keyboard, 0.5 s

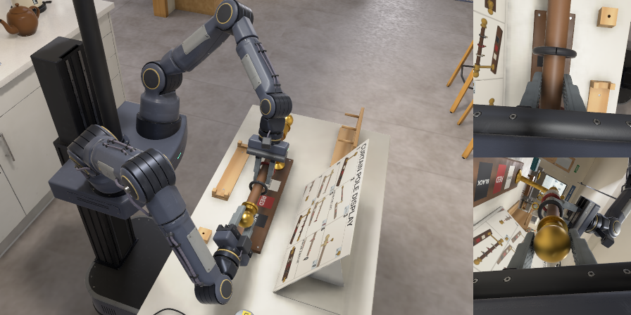R 49 862 686, 35 -2 94, -48 -86 16, 47. L 100 860 832, -11 94 -33, -95 0 33, 27. Base. Camera 1022, 2 68 73, 100 -3 0

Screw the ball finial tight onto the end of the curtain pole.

R> d1 i18 q1 j51 x3 L> x27
